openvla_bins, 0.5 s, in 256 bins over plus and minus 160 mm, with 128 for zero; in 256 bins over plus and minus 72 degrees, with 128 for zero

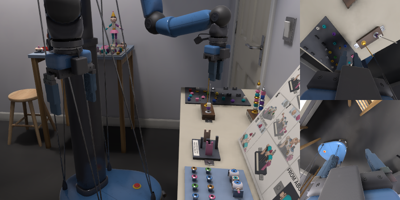R -185 6 648, 1 93 36, -61 29 -74, 94. L 251 -89 1026, 0 94 35, -81 21 -55, 21. Base. Camera 403, -1 -93 -36

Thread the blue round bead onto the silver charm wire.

128 128 128 128 128 128 255 134 175 163 128 94 115 57 128 128 128
